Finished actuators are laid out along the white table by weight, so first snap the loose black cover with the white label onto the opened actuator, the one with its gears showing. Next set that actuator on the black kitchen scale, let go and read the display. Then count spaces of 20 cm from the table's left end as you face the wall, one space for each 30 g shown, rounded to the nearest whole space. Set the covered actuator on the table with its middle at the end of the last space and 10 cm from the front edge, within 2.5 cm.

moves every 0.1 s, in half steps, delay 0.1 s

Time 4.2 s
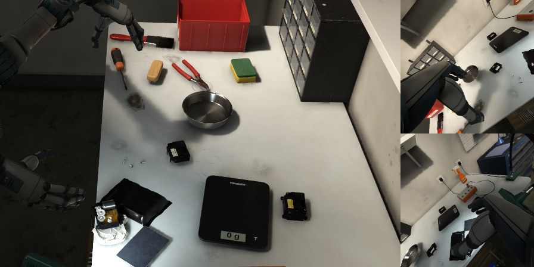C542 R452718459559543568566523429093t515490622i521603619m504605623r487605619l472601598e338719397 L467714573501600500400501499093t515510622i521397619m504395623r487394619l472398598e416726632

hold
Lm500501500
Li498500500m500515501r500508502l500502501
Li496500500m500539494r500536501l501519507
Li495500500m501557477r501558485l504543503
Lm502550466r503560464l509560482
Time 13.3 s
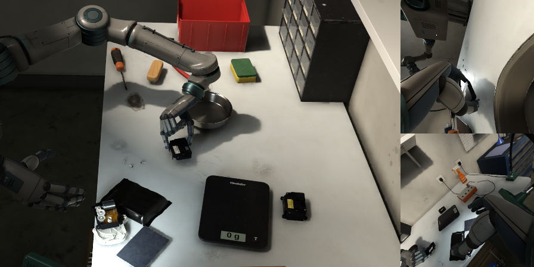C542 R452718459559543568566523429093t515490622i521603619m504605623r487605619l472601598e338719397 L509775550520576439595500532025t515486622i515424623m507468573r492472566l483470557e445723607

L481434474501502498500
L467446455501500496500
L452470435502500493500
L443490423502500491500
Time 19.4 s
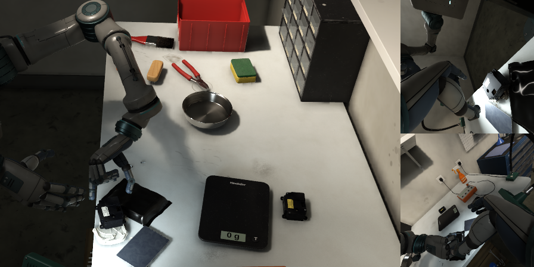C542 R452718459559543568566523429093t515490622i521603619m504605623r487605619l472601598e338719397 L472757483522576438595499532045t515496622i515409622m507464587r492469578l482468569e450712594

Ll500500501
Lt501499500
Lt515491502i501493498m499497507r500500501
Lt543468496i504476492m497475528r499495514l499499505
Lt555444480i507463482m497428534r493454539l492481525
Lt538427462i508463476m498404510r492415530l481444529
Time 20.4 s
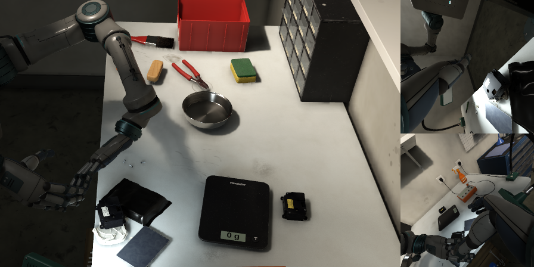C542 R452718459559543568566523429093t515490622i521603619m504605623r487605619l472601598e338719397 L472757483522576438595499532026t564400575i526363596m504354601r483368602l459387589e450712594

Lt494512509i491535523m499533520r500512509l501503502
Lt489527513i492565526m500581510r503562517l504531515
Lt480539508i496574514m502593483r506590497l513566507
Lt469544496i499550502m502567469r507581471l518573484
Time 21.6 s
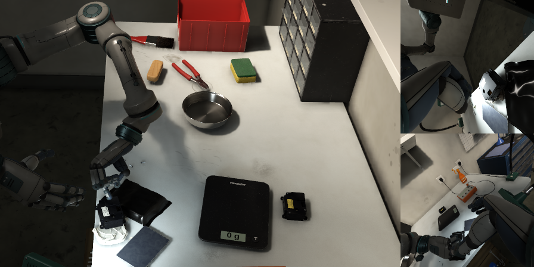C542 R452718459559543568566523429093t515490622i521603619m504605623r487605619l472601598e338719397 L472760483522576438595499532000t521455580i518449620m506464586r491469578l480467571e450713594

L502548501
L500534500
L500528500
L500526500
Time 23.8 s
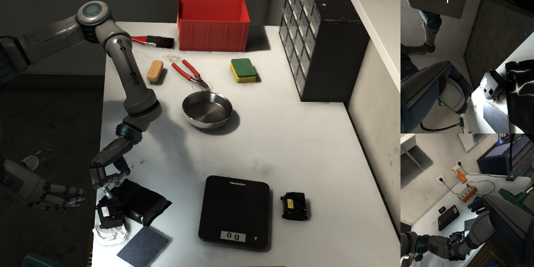C542 R452718459559543568566523429093t515490622i521603619m504605623r487605619l472601598e338719397 L472759483522576438595499532000t521455580i518450619m506464586r491469578l480467571e450712594

hold
Lt500500502i500498501
Lt499503515i498484504
Lt496521535i497466503
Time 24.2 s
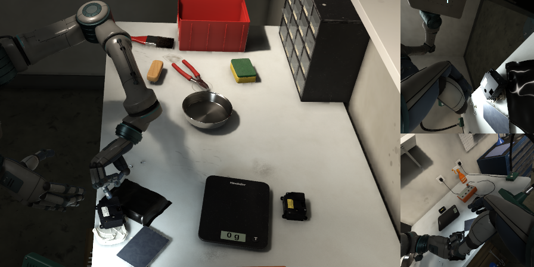C542 R452718459559543568566523429093t515490622i521603619m504605623r487605619l472601598e338719397 L472759483522576438595499532000t521455581i517448620m506464586r491469578l480467571e450712594

Lt494542538i498455499l501500500
Lt496548525i500463495
Lt498533509l501500500
Lt499519501l501500500
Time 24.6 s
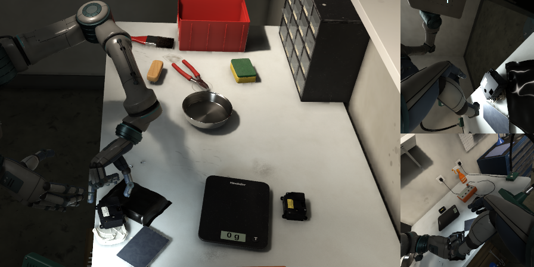C542 R452718459559543568566523429093t515490622i521603619m504605623r487605619l472601598e338719397 L472759483522576438595499532050t516497622i515401620m506464586r491469578l481468571e450712594

hold
hold
L498510507t500489499i500511503
L496520511
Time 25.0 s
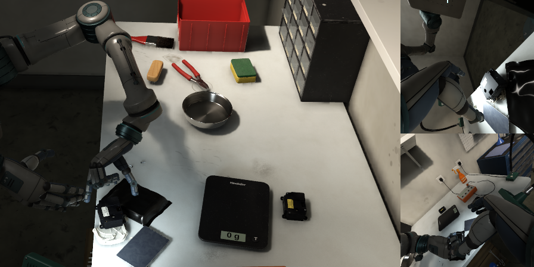C542 R452718459559543568566523429093t515490622i521603619m504605623r487605619l472601598e338719397 L472759483522576438595499532064t515509622i516397619m506464586r491469578l481468571e450712594

L497526513500500502500t500490499i500510502
L495526515t500499500i499500500
L495528514t500493501i500506501m501500498r500501498l501500498
L495530512t500497500i500503501m501500500r500501500l501500500e500518510
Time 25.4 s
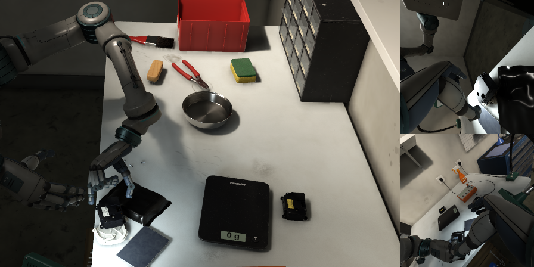C542 R452718459559543568566523429093t515490622i521603619m504605623r487605619l472601598e338719397 L471765486521576438595500532048t515498622i515406621m506464586r491469578l481468570e449714596

L496530509r500500501e502520508
L499526506
L500524502
L500522500
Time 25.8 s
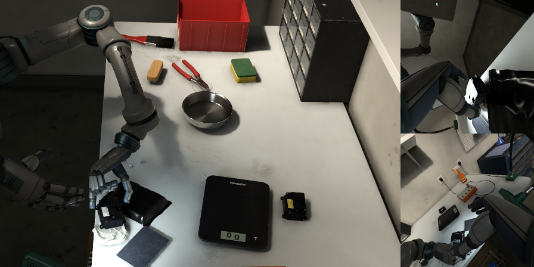C542 R452718459559543568566523429093t515490622i521603619m504605623r487605619l472601598e338719397 L470771488521576438595500532042t515495622i515410622m507464586r491469578l482468570e449718598

L500514500r500500499
hold
hold
Lt500496500i500505501
hold
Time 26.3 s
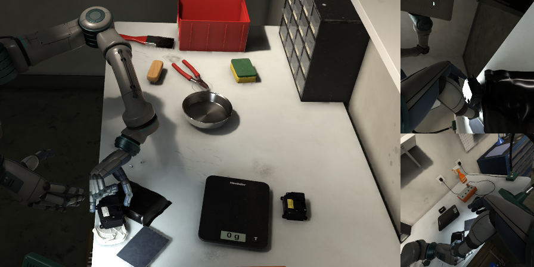C542 R452718459559543568566523429093t515490622i521603619m504605623r487605619l472601598e338719397 L470774488521576438595500532042t515495622i515410622m507464586r491469578l482468570e450719598

Li500505500
Li500506500
Lt500499500i500507500
Lt500498500i500509500
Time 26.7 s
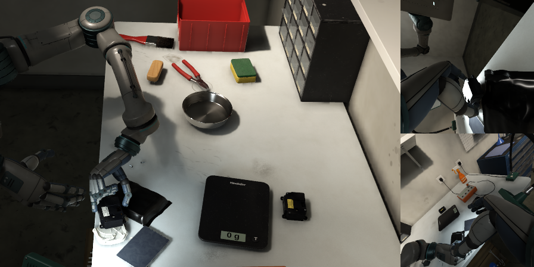C542 R452718459559543568566523429093t515490622i521603619m504605623r487605619l472601598e338719397 L470774488521576438595500532035t515491622i516417623m507464586r491469578l482468570e450719598

Lt500497500
Lt499500500i500502500
Lt500491500i500509500m500500499r500500498l501500499
Lt501482497i501518498m500502496r500501496l501501496
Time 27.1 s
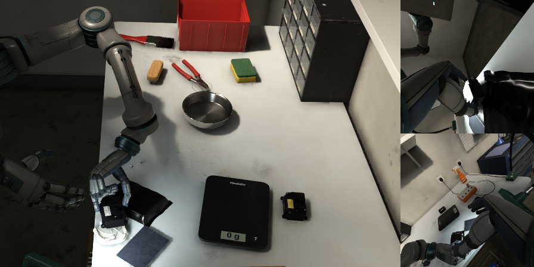C542 R452718459559543568566523429093t515490622i521603619m504605623r487605619l472601598e338719397 L470774488521576438595500532032t515490622i515422623m507464586r491469578l482468570e450719598

Lt502476496i502524496r500501496l502501496
Lm500502496r500501496l502501496
Lt502476495i503526495m500502496r500501496l502500496
Lm500502496r500501496l501501496
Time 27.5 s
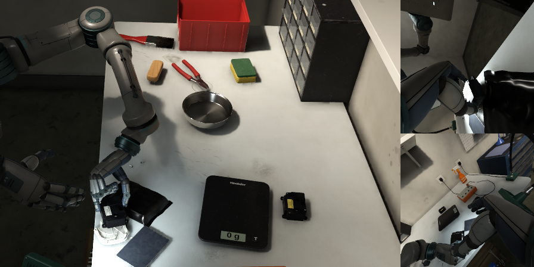C542 R452718459559543568566523429093t515490622i521603619m504605623r487605619l472601598e338719397 L470774488521576438595500532028t515488622i515424623m507466582r492470574l483469566e450719598

Lm500501496r500501496l501501496
L500498500m500501496r500501496l501501496
L500488500m500501496r500501496
L500476500m500501496r500501496
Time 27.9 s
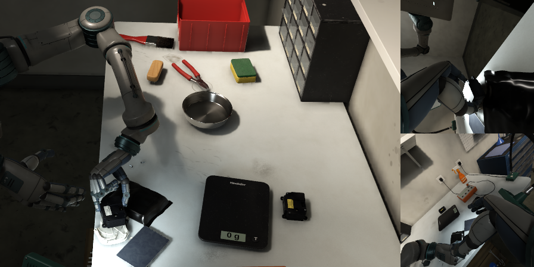C542 R452718459559543568566523429093t515490622i521603619m504605623r487605619l472601598e338719397 L470773488521576438595500532027t515488622i514424623m507468577r492471570l484470560e450719598

L500464500t500476495m500500496r500500496l500499499
L500456500
L500460500
L500470500m500499498r500500496l500500499
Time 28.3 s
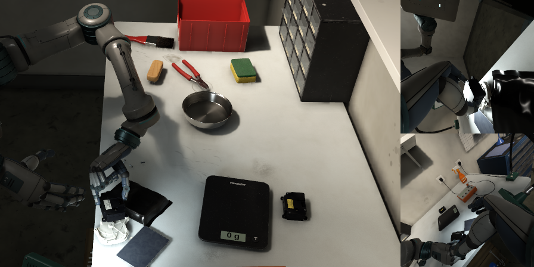C542 R452718459559543568566523429093t515490622i521603619m504605623r487605619l472601598e338719397 L470766488521576438595500532027t516488623i514424623m507468573r492471567l484469558e449716599

L500484500
hold
hold
hold
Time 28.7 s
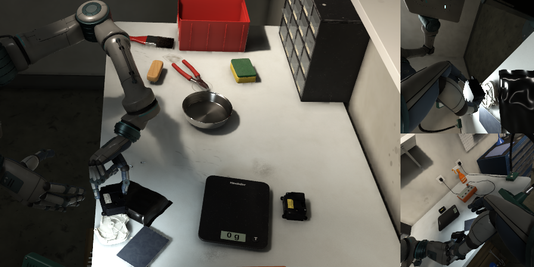C542 R452718459559543568566523429093t515490622i521603619m504605623r487605619l472601598e338719397 L470762488521576438595500532027t516488623i514424623m507467571r492471564l483469556e448714599

L515500503500496502500
L532500505500490502500
L551502506500482500500
L568502509500476498500
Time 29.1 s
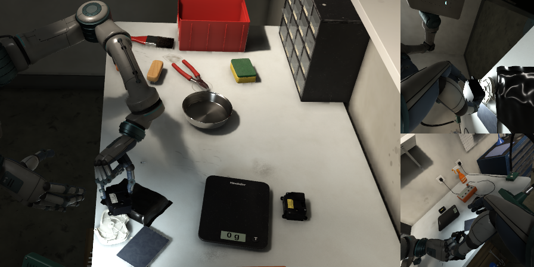C542 R452718459559543568566523429093t515490622i521603619m504605623r487605619l472601598e338719397 L475762489523576440593501537027t516488623i514424623m507467571r492471564l483469556e449715598

L581500512500472500500
L591500511500468500500t499476494m500500499
L597502512502466500500
L597502512502466500500
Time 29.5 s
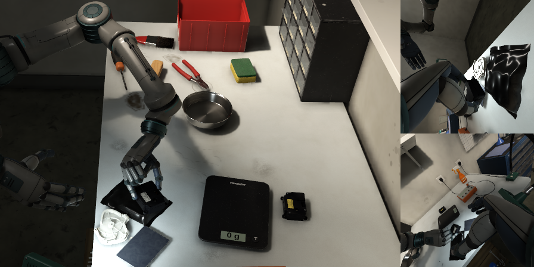C542 R452718459559543568566523429093t515490622i521603619m504605623r487605619l472601598e338719397 L494763492536576446582501557027t515488622i514424623m507467570r492471564l483469556e449715597

L597500512500466498500
L597500512500466498500
L597500512500466498500
L597500512501466498500
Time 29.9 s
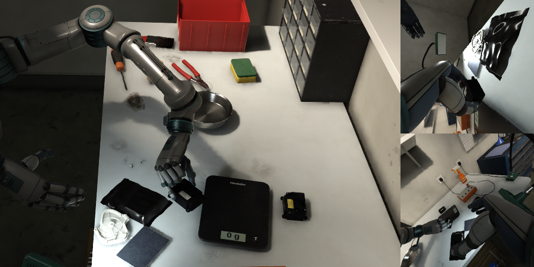C542 R452718459559543568566523429093t515490622i521603619m504605623r487605619l472601598e338719397 L516763495548577458565501576027t514487622i514424623m507467570r492471564l483469556e451714592

L597500510502466500500
L597502510500468500500
L589510510500470498500
L574522507501474498500
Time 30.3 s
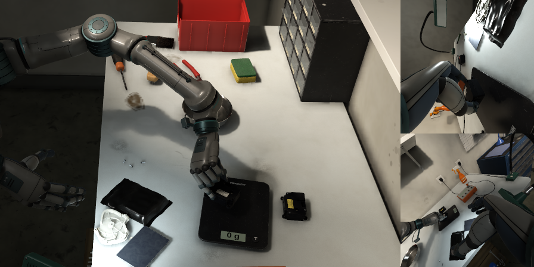C542 R452718459559543568566523429093t515490622i521603619m504605623r487605619l472601598e338719397 L538764498557577471545501589027t514487622i514424623m507467570r492471564l483469556e455715583

L544534504500484498500
L516542500500494498500
L502536500
L498524500
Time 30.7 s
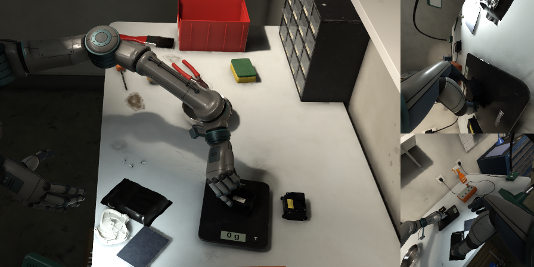C542 R452718459559543568566523429093t515490622i521603619m504605623r487605619l472601598e338719397 L546771499560577477536500593027t514487622i514424623m507467570r492471564l483469556e457720577

L498512500
hold
hold
hold
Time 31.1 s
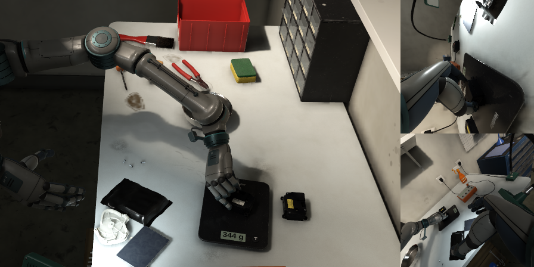C542 R452718459559543568566523429093t515490622i521603619m504605623r487605619l472601598e338719397 L546773499560576477536500593027t512487622i514423623m507467570r492471564l483469556e457721577

L502504500t502488498i502513499r500500499
L502502500t501500500i500501500r500500499
L500502502t500502500i500498500r499500500
L501502504t500504500i500497500r499500500
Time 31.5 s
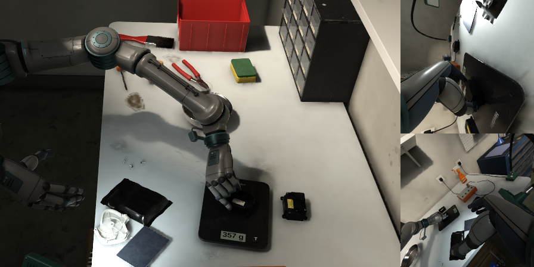C542 R452718459559543568566523429093t515490622i521603619m504605623r487605619l472601598e338719397 L546773499560576477536500593028t513488622i514421623m507467570r492471564l483469556e457721577

L503502505t500510499i500489499m500500504r500500503l500500502
L503496505t501502500i500497500m500499508r500499505l500499505
L501486504t502507500i501490499m500498509r500499506l500500505
L500474502t502502500i501495499m499497509l500499508
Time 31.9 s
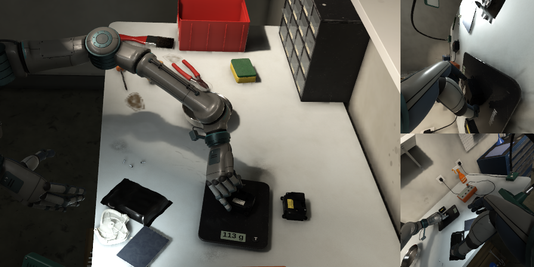C542 R452718459559543568566523429093t515490622i521603619m504605623r487605619l472601598e338719397 L546773500560576477536500593038t513494622i514414622m507467575r492471568l483469559e457721577

L500462500t502505500i501493499m499498508r500499503l500500504
L500454500t501502500m499498507r500499503l500500505
L500462500m500499504r500499503l500500505
L500472500r499499503
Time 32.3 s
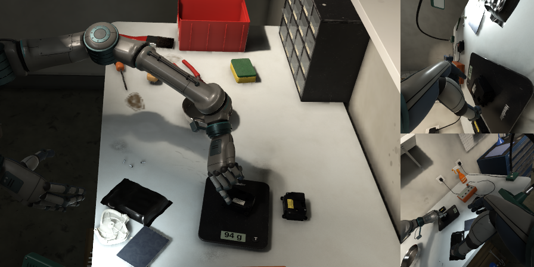C542 R452718459559543568566523429093t515490622i521603619m504605623r487605619l472601598e338719397 L546764501560576477536500593048t515499622i515406621m506464585r492470574l482469565e457718577

L500486500m500500501r499499503
Lr500499502l500499502
hold
Lr500500501l500499502
L502502500t500499500
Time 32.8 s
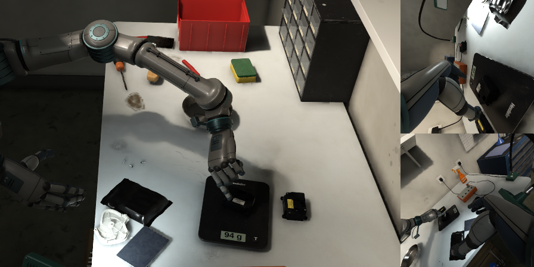C542 R452718459559543568566523429093t515490622i521603619m504605623r487605619l472601598e338719397 L546762501560576477536500593049t515499622i515406621m506464587r492468578l482469569e456716577

L506514499t500494500i500506501m500500499r500501499l500499500
L511526495500500498500t500497500i500503501m500499500r500500499l500499501
L513538495t500492500i500508501m500500499r500500498l501500500
L511544495500500498500t500502500i500499500m500500501r499500500l500500501
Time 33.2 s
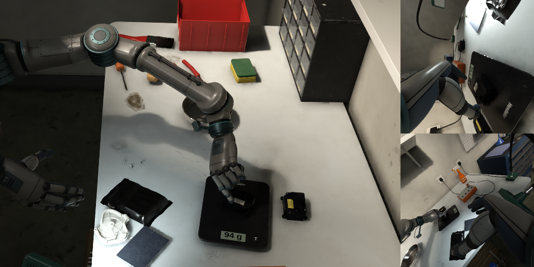C542 R452718459559543568566523429093t515490622i521603619m504605623r487605619l472601598e338719397 L548765500561576476536500593043t515495622i515410622m506464586r491469578l482468570e457718576

L505540497t500493500i500507501m500501499r500501499l501500499
L502530500t500503500i500497500m500500501r500500501l500500501
L500518500
hold
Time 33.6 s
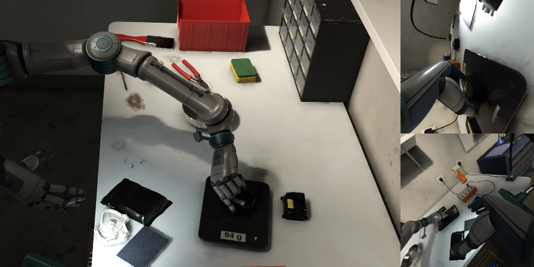C542 R452718459559543568566523429093t515490622i521603619m504605623r487605619l472601598e338719397 L549773500561576476536500593039t515493622i515412622m506464586r491469578l482468570e458723574

hold
Lt500495500i500505501r500500499
hold
Li500505501
Li499506500
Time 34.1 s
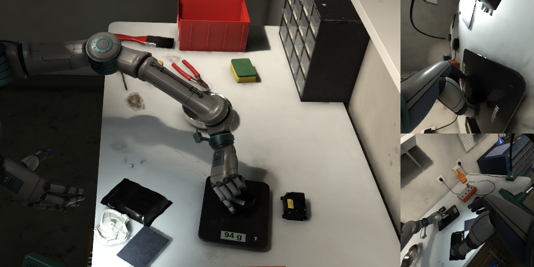C542 R452718459559543568566523429093t515490622i521603619m504605623r487605619l472601598e338719397 L549773499561575476536500593038t515492622i516413623m506464587r491469578l481468571e458723574

hold
Li500505500
Lt500498500i500506500
Li500506500
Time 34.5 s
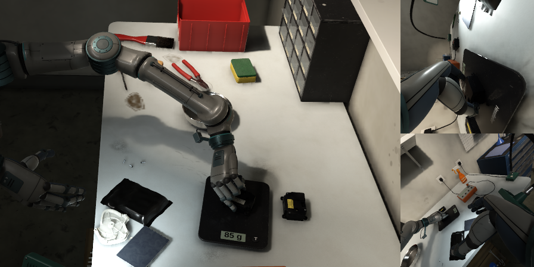C542 R452718459559543568566523429093t515490622i521603619m504605623r487605619l472601598e338719397 L549773499561576476536500593033t515490622i515419623m506464587r491469578l481468571e458723574

Lt500496499i500502500
Lt500494499i500505500m500500499
Lt501485498i501514499m500501496r500501496l501500497
Lt501479496i502524496m500502496l502501496
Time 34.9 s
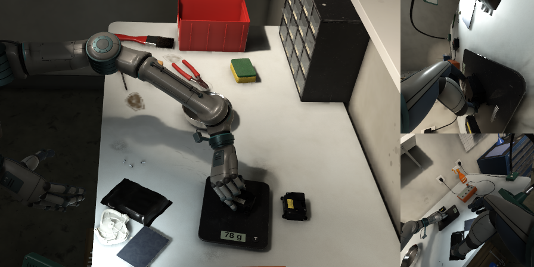C542 R452718459559543568566523429093t515490622i521603619m504605623r487605619l472601598e338719397 L549773500561576476536500593031t515489622i515422623m506464587r491469578l481468571e458723574

Lt502478496i503525496m500502496r500501496
Lt502476495i503526496m500502496r500501496l502500496
Lt502475495i503524496m500502496r500501496l502500496
Lm500501496r500501496l501500496
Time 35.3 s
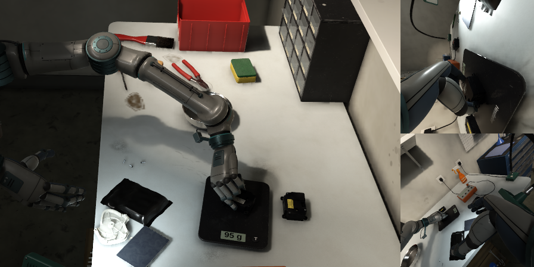C542 R452718459559543568566523429093t515490622i521603619m504605623r487605619l472601598e338719397 L549773500561576476536500593027t515487622i515424623m506466582r491470575l483469566e458723574

Lm501501496r500501496l501501496
L500498500t502475494m501501496r500501496l501501496
L500484502m500501496r500501496
L497468505m500501496r500501496l500500498
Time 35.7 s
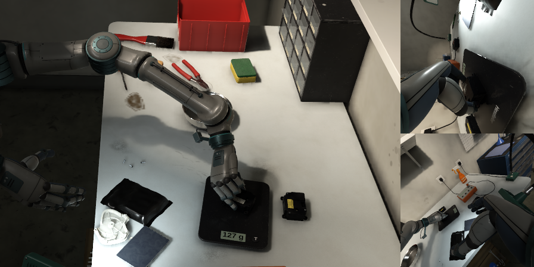C542 R452718459559543568566523429093t515490622i521603619m504605623r487605619l472601598e338719397 L549773499561576476536500593027t515487622i515424623m507468577r492471570l484470560e458723574

L481454517
L463452534m500500497r500500496l500499499e483468566
L443466555498502500500e471470593
L428488571e461478606
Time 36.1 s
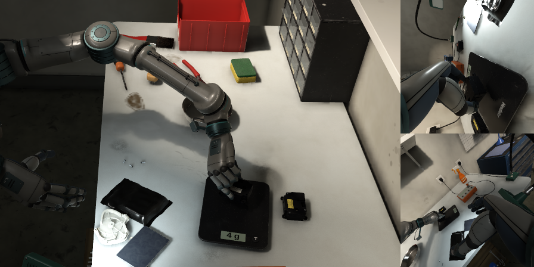C542 R452718458559543569566523429093t515490622i521603619m504605623r487605619l472601598e338719397 L545765503561575477536500593026t515487622i515424623m507468572r492472566l483470558e456717582

L423500576500500502500m500499498r500499498
L420502577
L419502575499500502500
L419502575
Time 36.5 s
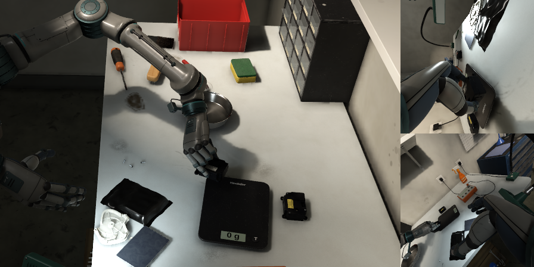C542 R452718459559543569566523429093t515490622i521603619m504605623r487605619l472601598e338719397 L529763519561575476536500593026t515487622i515424623m507468570r492471565l483469557e445713604

L421500574501502504500
L422500576501502504500
L421502574
L421502574
